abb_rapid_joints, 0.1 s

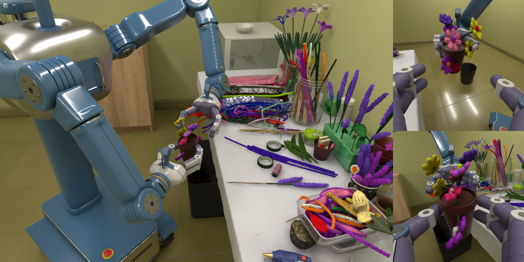R joints 107 -11 71 85 -95 -55, 540 82 125, -29 96 -3, 96 29 -1, 46, tips 0 -31 146, 12 33 146, -12 29 147. L joints 138 54 116 -128 49 116, 493 181 128, 33 -92 -22, -94 -34 0, 93, tips 0 56 146, 12 -55 146, -12 -54 146. Torso joints 605. Camera 976 -381 609, -54 63 -55, 76 64 -1
T_ROB_R: MoveAbsJ [107.4,-10.6,71.1,84.8,-94.8,-55.1], vmax, fine, tool0;
T_ROB_R: g_MoveTo 45.5;
T_ROB_R: Set_thumb [0.0,-31.4,145.6];
T_ROB_R: Set_index [11.5,33.0,146.4];
T_ROB_R: Set_middle [-11.5,29.4,146.6];
T_ROB_L: MoveAbsJ [137.6,53.9,115.8,-127.6,48.7,116.1], vmax, fine, tool0;
T_ROB_L: g_MoveTo 93.0;
T_ROB_L: Set_thumb [0.0,55.7,145.6];
T_ROB_L: Set_index [11.5,-54.8,146.5];
T_ROB_L: Set_middle [-11.5,-53.8,146.4];
Set_torso [605.3];

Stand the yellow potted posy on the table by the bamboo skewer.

T_ROB_R: MoveAbsJ [106.6,-9.5,69.5,90.5,-89.8,-53.7], vmax, fine, tool0;
T_ROB_R: g_MoveTo 30.6;
T_ROB_R: Set_thumb [0.0,-25.8,144.4];
T_ROB_R: Set_index [11.5,28.0,145.6];
T_ROB_R: Set_middle [-11.5,23.7,145.6];
T_ROB_L: MoveAbsJ [141.4,58.9,114.5,-138.4,44.8,125.6], vmax, fine, tool0;
T_ROB_L: g_MoveTo 96.3;
T_ROB_L: Set_thumb [0.0,57.4,145.3];
T_ROB_L: Set_index [11.5,-56.7,146.1];
T_ROB_L: Set_middle [-11.5,-55.5,146.0];
